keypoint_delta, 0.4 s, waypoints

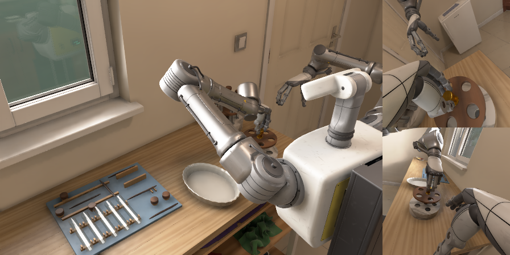R 459 775 1409, -12 93 -35, -97 -18 -16, 104, tips 9 -10 133, 25 112 135, 6 113 135, -11 113 131. L 289 810 1248, -1 100 0, -65 -1 -76, 19, tips 15 -31 134, 26 -66 136, 6 -66 135, -11 -45 63. Base. Camera 1799, 0 54 84, 100 1 0

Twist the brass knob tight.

R501500500t500500500i500500500m500500500r500500500 L499501500506499518499499481t501487496i499508498m501508498r500497497 B500500500
